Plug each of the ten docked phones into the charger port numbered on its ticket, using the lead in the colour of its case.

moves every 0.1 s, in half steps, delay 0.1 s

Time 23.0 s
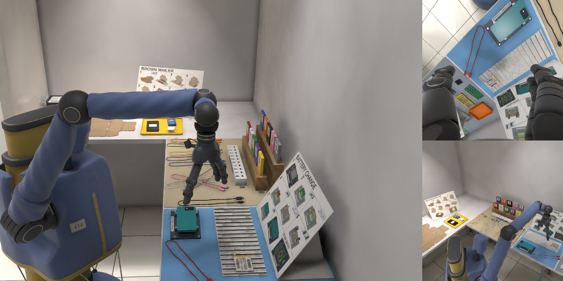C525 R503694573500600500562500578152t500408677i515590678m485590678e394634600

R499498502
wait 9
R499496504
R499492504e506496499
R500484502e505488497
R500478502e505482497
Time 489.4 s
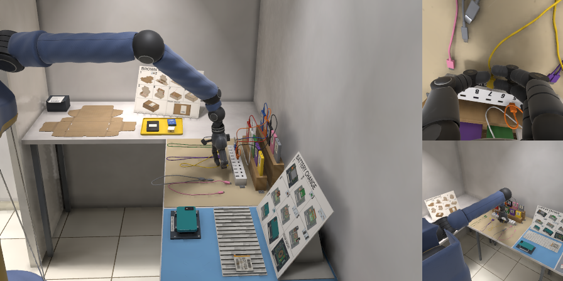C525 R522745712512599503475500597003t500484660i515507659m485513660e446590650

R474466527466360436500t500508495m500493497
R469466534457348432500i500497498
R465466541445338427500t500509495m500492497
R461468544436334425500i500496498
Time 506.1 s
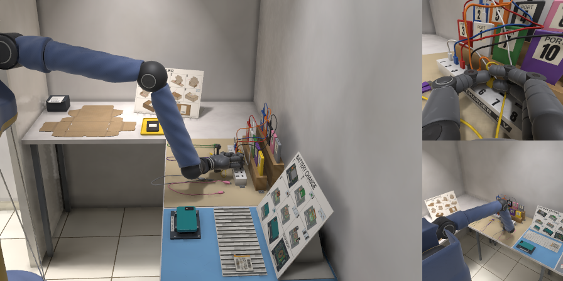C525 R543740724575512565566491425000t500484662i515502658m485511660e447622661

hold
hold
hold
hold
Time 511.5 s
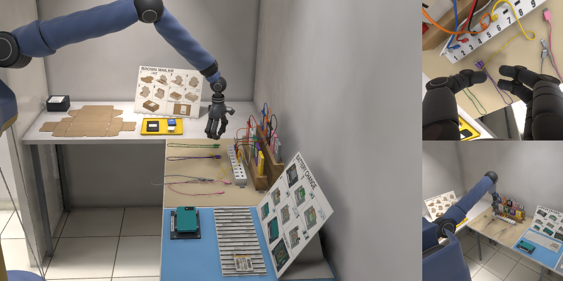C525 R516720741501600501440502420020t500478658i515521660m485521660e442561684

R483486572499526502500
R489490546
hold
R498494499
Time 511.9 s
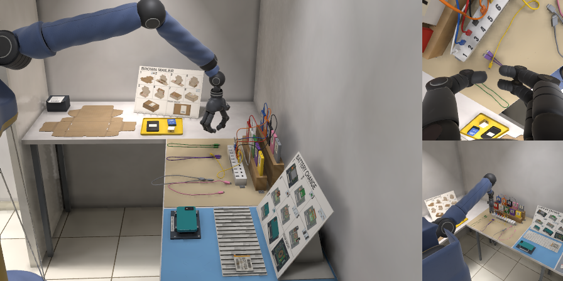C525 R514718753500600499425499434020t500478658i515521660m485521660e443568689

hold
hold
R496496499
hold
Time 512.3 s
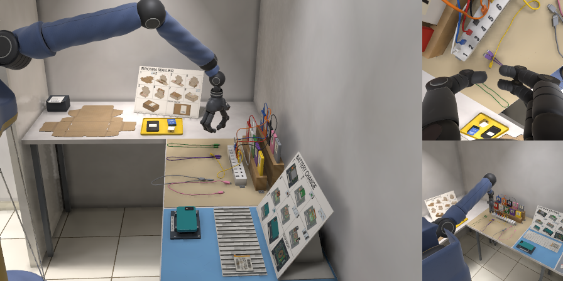C525 R514718753500600499425499434020t500478658i515521660m485521660e443568690

hold
hold
hold
hold
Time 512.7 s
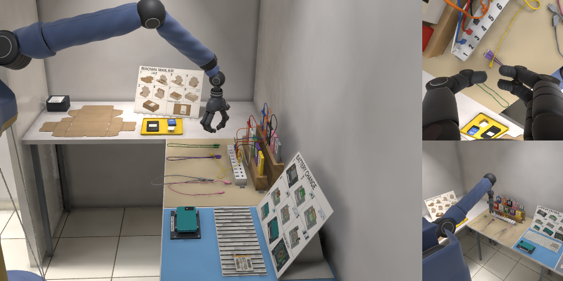C525 R514718753500600499425499434020t500478658i515521660m485521660e443568690

R499494494
hold
R501492494500502498500
R502492491
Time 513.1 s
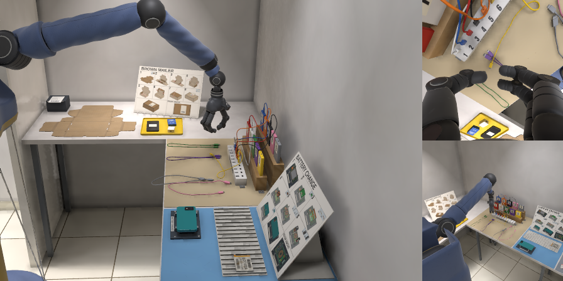C525 R514718753500600499425500434020t500478658i515521660m485521660e443567689

R502490491
R504490491501502498500
R506488490e507522494
R505490488
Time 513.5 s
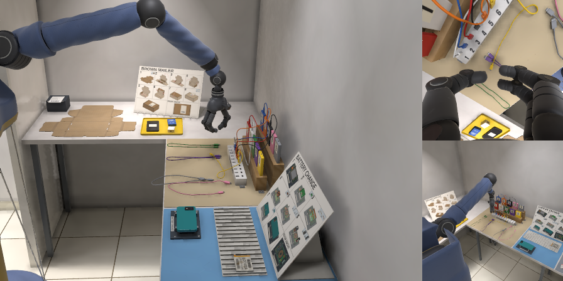C525 R516717752501600500424501435020t500478658i515521660m485521660e443567688

R505490486501502498500
R504490485e506520492
R506488484501502498500e508524490
R506490484e506522492
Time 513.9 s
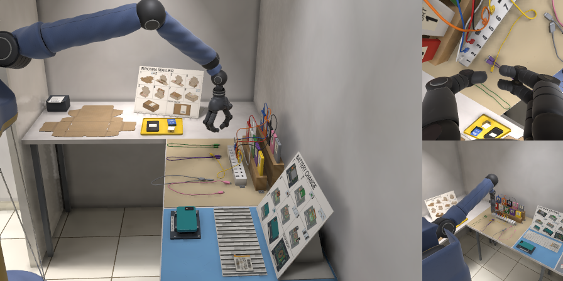C525 R518715749502600501424502436020t500478658i515521660m485521660e444568684

R506490484501504498500e507522494
R508490484e506522492
R508488482500502498500e506522492
R506490482500504498500e506524490
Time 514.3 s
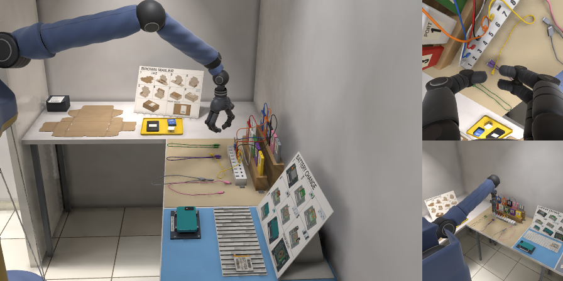C525 R521714746504600501422504437020t500478658i515521660m485521660e444569680

R506492482501504498500e507528488
R506492482e505524488
R506492482501502498500e508528490
R506494482500504498500e505528488
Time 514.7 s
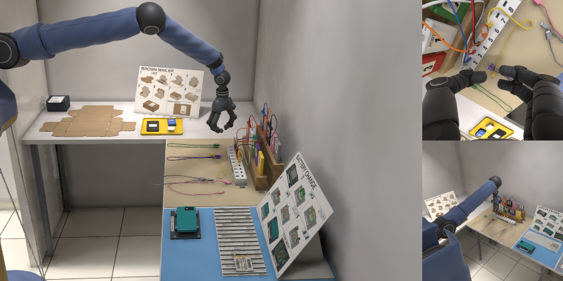C525 R523713743505600502421505439020t500478658i515521660m485521660e445570676

R504496483e505530488
R502496483500502500500e507534488
R502496483502504500500e509538486
R501498485e507536486
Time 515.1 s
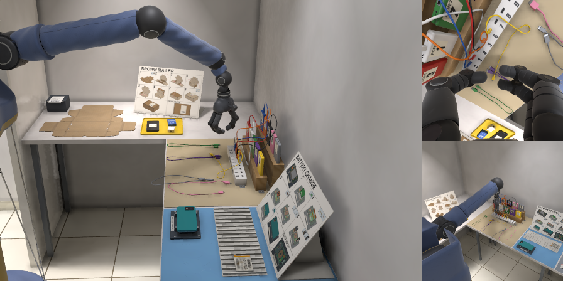C525 R525713740505600502420505441020t500478658i515521660m485521660e445573672

R499500486500502498500e506534490
R499500486e506536492
R497500488500502500500e508542490
R498502490e508544492
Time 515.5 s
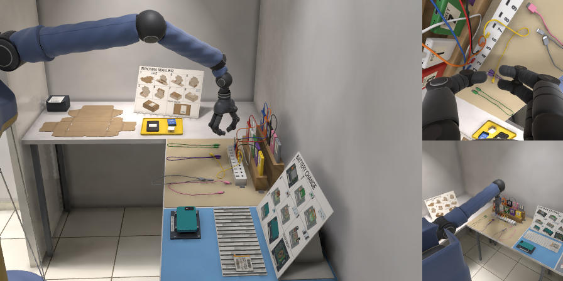C525 R526714737506600502418506442020t500478658i515521660m485521660e446576667

R496504491e507540494
R496502491e507542494
R494502493500502500500e507544496
R493504496e508546498
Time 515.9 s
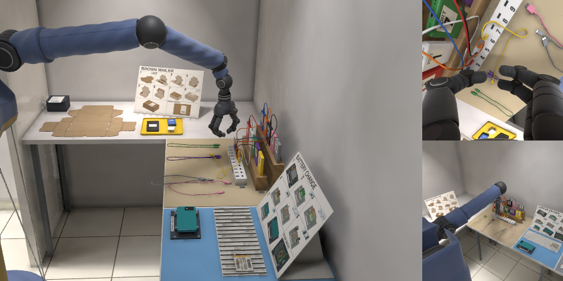C525 R525715735506600502418506443020t500478658i515521660m485521660e446581664

R493504498e508548500
R492504500500500502500e507544502
R490504500e508546506
R490504502498498500500e506544507
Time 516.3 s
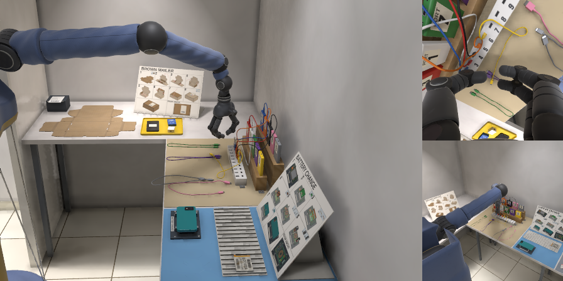C525 R524717735504600503417505444020t500478658i515521660m485521660e447586662

R491504504498498500500e504540509
R489504507e506546509
R490500509500498502500e506544507
R488502511e505542513
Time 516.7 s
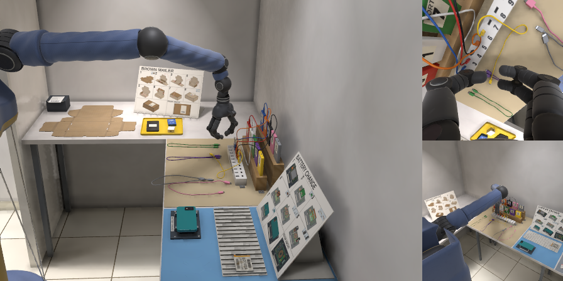C525 R523718737504600502418504443020t500478658i515521660m485521660e448590661

R488506509e504538517
R490500509498498500500e504534517
R488498511e505538513
R487498513500498502500e505538513
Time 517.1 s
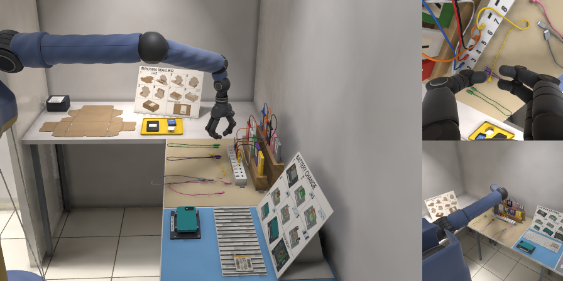C525 R521720739503600501419503441020t500478658i515521660m485521660e448595662

R487500515500496502500
R489500513
R489498515498498500500
R487496515500496502500
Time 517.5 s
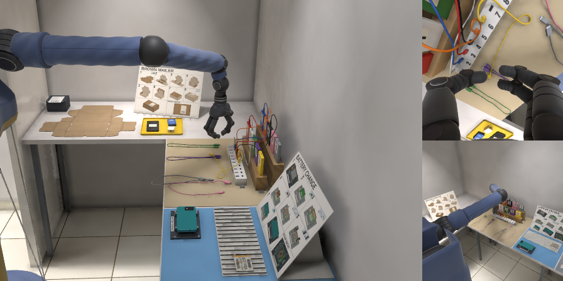C525 R519720743502600501420502440020t500478658i515521660m485521660e448598663

R489496513500496502500
R491492513
R491492513500498500500
R491494513498496500500
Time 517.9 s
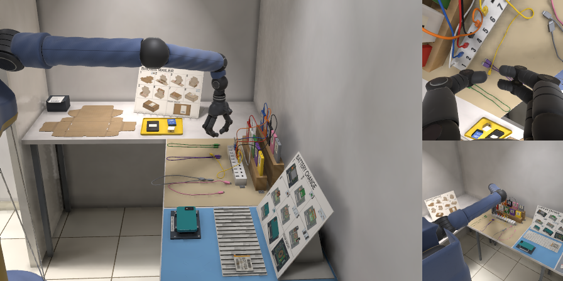C525 R517720746500600501421501438020t500478658i515521660m485521660e449601665

R491494513
R491494513500498500500
R492492510500496500500
R492492508
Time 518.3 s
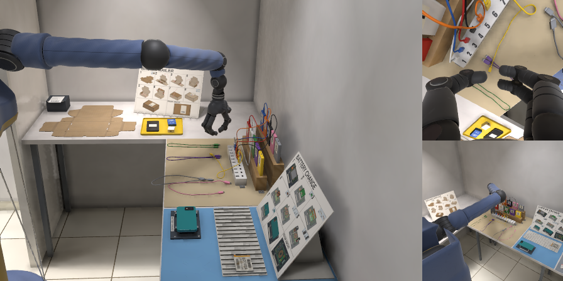C525 R516720749500600500423500436020t500478658i515521660m485521660e449603667

R494492508500498500500
R494494510
R494494508500498500500
R493494506
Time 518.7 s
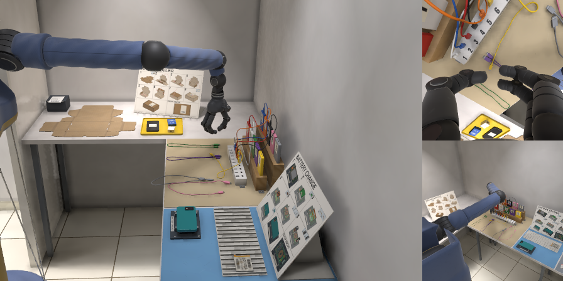C525 R515719751500600500424500435020t500478658i515521660m485521660e449604668

R493492506
R493494504500498500500
R495494503
hold
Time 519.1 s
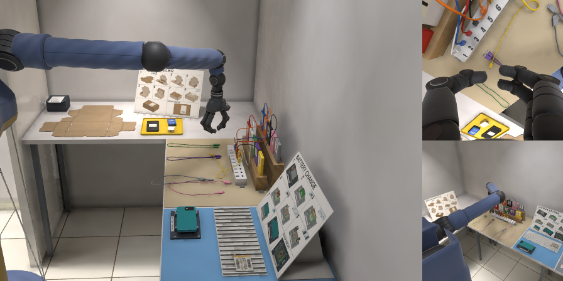C525 R514718753500600500425500434020t500478658i515521660m485521660e449605669

hold
hold
R498526499
R498558499
R498586499
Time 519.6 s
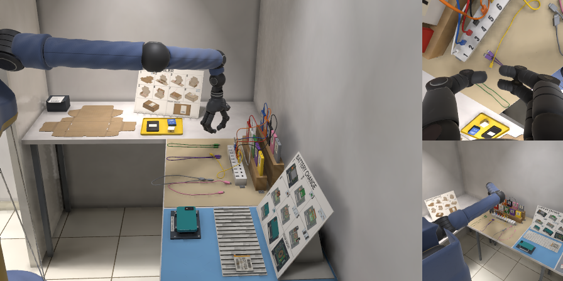C525 R514720753500600500425500434020t500478658i515521660m485521660e449606670

R500600498
R498594499
R497572497
R495536495
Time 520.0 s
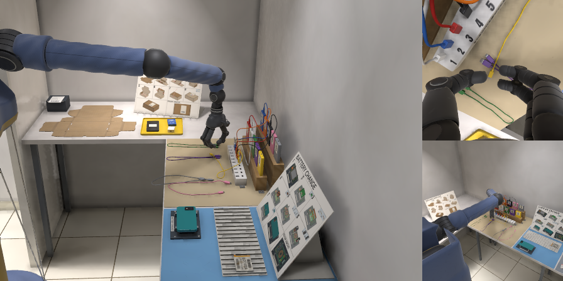C525 R514741754499600500425499434020t500478658i515521660m485521660e449615675

R495508495
hold
R498496499
R496498501500502498500
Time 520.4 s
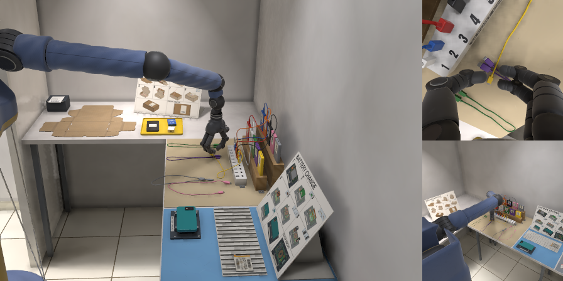C525 R514746753500600500425500434020t500478658i515521660m485521660e449616676

R489502513500512498500
R481506525500522500500
R477508530500526500500
R478510530500526500500
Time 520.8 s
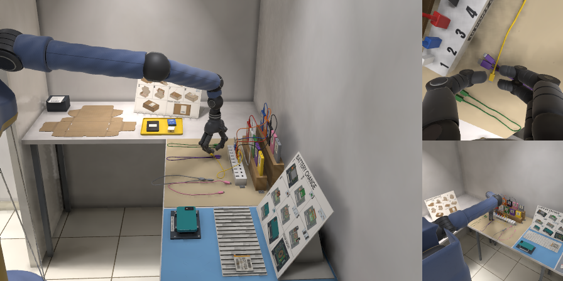C525 R513747755500600500421500439020t500478658i515521660m485521660e449618677

R483518523502524500500
R487526515501518498500
R493524506500510498500
R496518499
